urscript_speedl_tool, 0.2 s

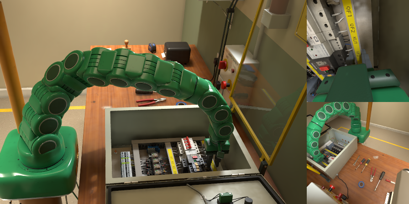R 295 942 928, 0 100 0, 99 0 13, 24. Camera 1007, 3 57 82, 100 -5 0

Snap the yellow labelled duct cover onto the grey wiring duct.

speedl(in_tool([0.000, 0.000, 0.000, 0.00, 0.00, 0.00]), a=5)
rq_move(152)
